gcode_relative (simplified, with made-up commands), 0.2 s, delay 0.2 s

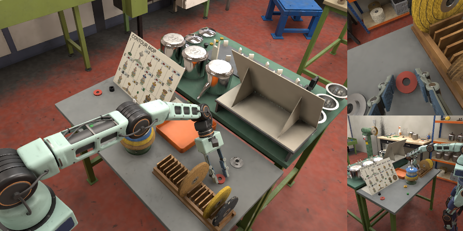R 627 -299 28, -21 -61 -77, -95 33 1, 44. Base. Camera -34 -514 1046, 57 40 -71, 61 -79 4

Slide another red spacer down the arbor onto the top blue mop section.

G91 G1 X1.3 Y1.7 Z18.1 A0.0 B0.0 C0.0 S36.2
